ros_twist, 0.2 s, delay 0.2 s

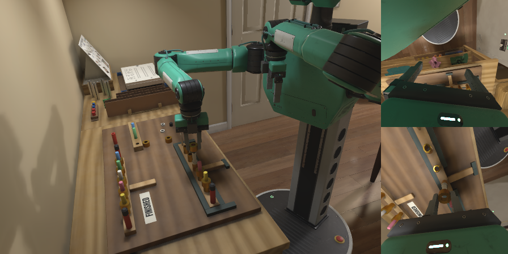R 539 -147 151, 1 0 -100, -82 57 -1, 30. L 247 -37 294, -1 0 -100, 67 74 -1, 110. Base. Camera 1006 483 678, -51 -70 -50, -78 62 -8

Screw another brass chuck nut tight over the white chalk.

right_twist: {linear: {x: 0.002, y: 0.000, z: -0.052}, angular: {x: 0.01, y: -0.01, z: 0.08}}
right_gripper: {position: 0.020}
left_twist: {linear: {x: 0.000, y: 0.000, z: 0.000}, angular: {x: 0.00, y: 0.00, z: 0.00}}
left_gripper: {position: 0.110}
cmd_vel: {linear: {x: 0.000, y: 0.000}, angular: {z: 0.00}}
